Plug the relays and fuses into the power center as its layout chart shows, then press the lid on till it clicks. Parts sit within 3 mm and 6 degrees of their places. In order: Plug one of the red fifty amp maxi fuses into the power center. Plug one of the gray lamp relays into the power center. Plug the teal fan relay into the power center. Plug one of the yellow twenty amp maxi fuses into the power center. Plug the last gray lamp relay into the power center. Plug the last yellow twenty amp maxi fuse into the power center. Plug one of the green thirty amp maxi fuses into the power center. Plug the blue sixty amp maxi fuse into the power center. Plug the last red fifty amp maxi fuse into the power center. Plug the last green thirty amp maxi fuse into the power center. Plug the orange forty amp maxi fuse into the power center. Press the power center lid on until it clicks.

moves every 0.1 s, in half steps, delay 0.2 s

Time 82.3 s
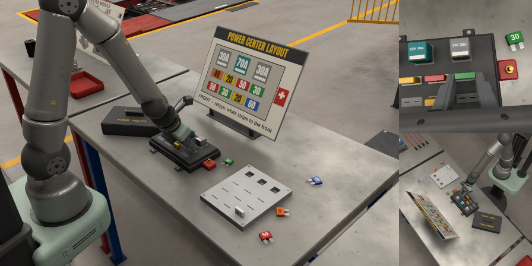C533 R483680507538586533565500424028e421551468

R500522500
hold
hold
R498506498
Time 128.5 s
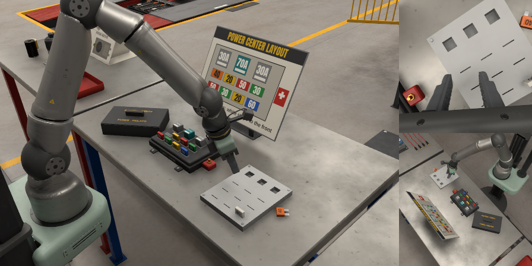C533 R519672463528596509520504402038e437557470

R584518425497524504500e578556509
R574522435497528504500e571558514
R559526449498528502500
R537524469498520500500
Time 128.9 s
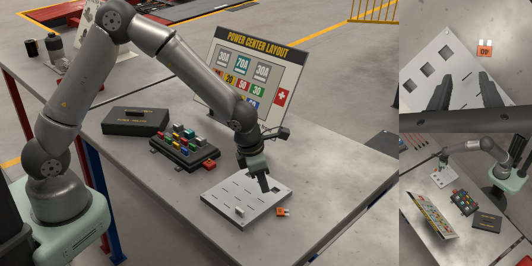C533 R536675448527596503505502400038e450566470

R517522487498512500500
R507512497
hold
hold
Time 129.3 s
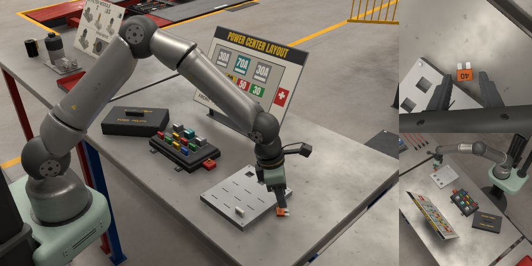C533 R545681441525597497489500401038e460575472

hold
R502522502498498500500
R506544501498496500500
R506546499
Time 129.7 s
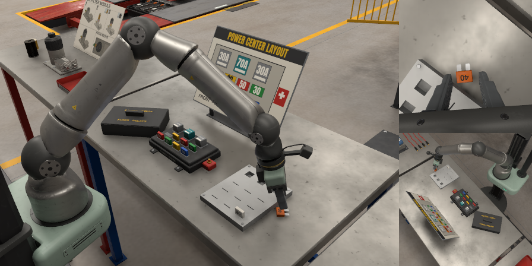C533 R545681441526597497489500401038e461576472

R504534499
R502526500
R502518500
hold
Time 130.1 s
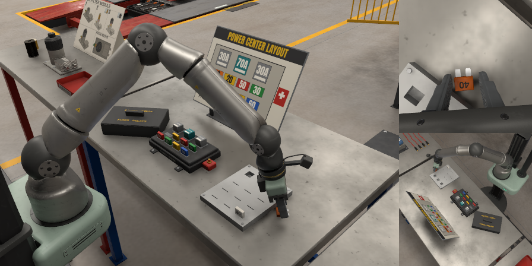C533 R546689441526597497490500400038e464579472

R500502500
R500502500500500500462
hold
hold
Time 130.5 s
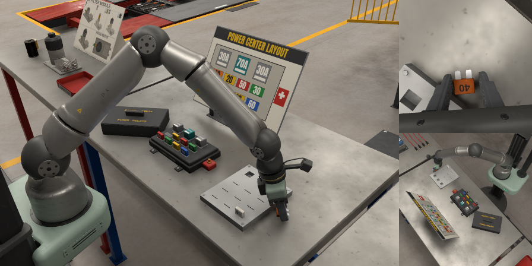C533 R547692441526597497490500400033e465580471

hold
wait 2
R500490498
R500474500
R498454512500506500500
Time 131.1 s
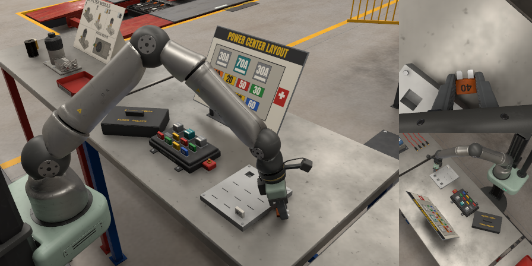C533 R547691441526597497490500400028e465580471

R493444527500516500500
R482452560500528502500
R474466589501536504500e452502586
R469482604500536502500
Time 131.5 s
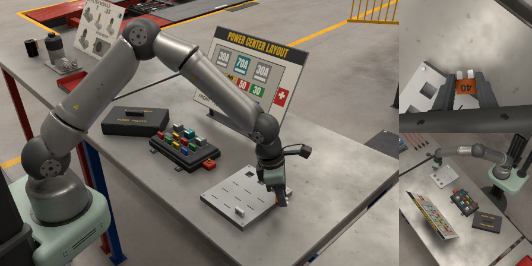C533 R545680448525597494478500402028e458576479

R468492608500532500500
R468500608500530500500
R468506608500528502500
R470510608500526500500
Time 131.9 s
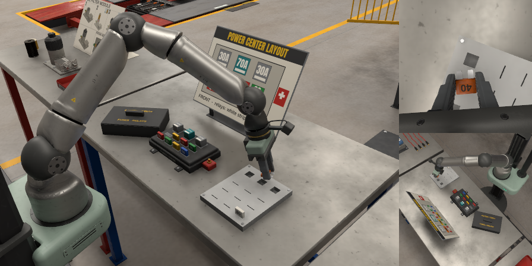C533 R538678471522597488454500411028e447579497

R469516606500528500500
R469524604498532500500
R472530598498534498500e462558566
R476540579498528498500
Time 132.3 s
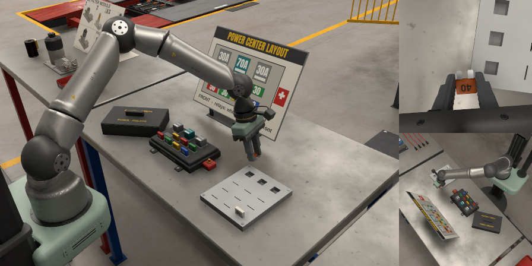C533 R532680492519597484438499422028e440584509

R482548558500518498500
R492538529500510498500
R498524510
R500514502
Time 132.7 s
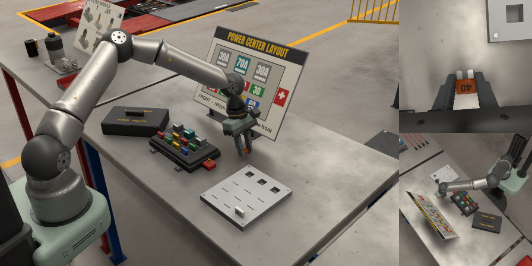C533 R527690508517596479424500435028e434597521

R500508500
hold
hold
R500504500500500502513
hold
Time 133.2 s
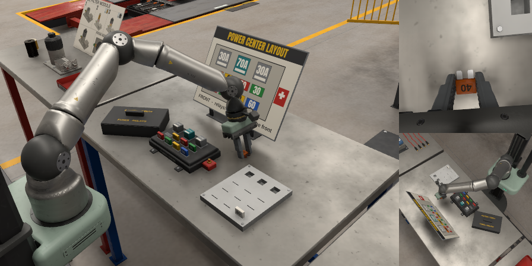C533 R527692509518596479424500435028e434598521

hold
hold
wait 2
R500490500500498500500
R498476502500496500500
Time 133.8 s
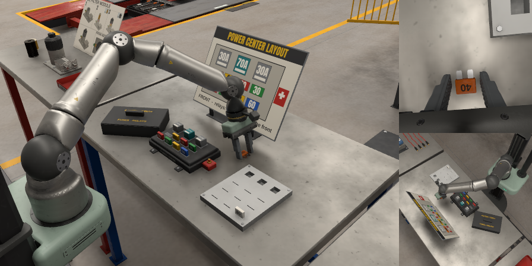C533 R527692509517596479424500435041e434598521

R495460503492480500500
R497454505483458503500
R496462507475440505500
R495474505468430508500e474490507
